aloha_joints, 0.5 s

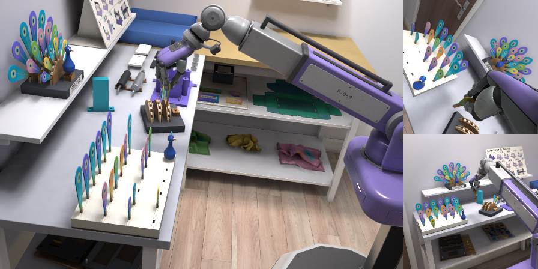R joints 5 110 135 12 -75 -30, 732 -11 174, 4 -10 -99, 92 39 0, 0, tips 15 41 121, 24 53 121, 6 52 123, -8 28 64, -17 31 56. Torso joints 493. Base. Camera 611 1123 698, 1 -86 -51, -99 -7 11
[0.085, 1.920, 0.135, 0.217, -1.302, -0.518, 0.00, 0.015, 0.041, 0.121, 0.024, 0.053, 0.121, 0.006, 0.052, 0.123, -0.008, 0.028, 0.064, -0.017, 0.031, 0.056, 0.493, 0.000, 0.000, 0.000]

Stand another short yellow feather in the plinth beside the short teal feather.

[0.297, 1.865, 0.170, 0.389, -1.340, -0.836, 0.00, 0.016, 0.055, 0.115, 0.022, 0.048, 0.119, 0.005, 0.045, 0.120, -0.009, 0.028, 0.063, -0.017, 0.031, 0.057, 0.493, 0.000, 0.000, 0.000]
